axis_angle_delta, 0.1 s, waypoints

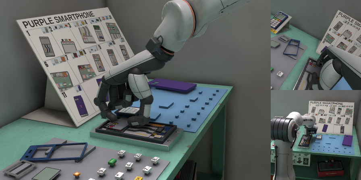R 671 34 780, 2 16 -99, 100 -3 2, 18, tips 24 38 154, 24 93 156, 9 63 92, -14 60 81, -31 59 74. Base. Camera 281 654 1098, 47 -83 -30, -88 -47 -5

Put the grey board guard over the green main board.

position: 0.0 0.0 0.0; rotation: -0.67 -0.36 -0.64 0.6; gripper: 2.1; thumb: -0.1 -0.3 0.0; index: -0.1 0.5 0.0; middle: 0.0 -0.1 0.9; ring: 0.0 -0.3 0.6; little: 0.1 -0.3 0.7
base: 0.0 0.0 0.0
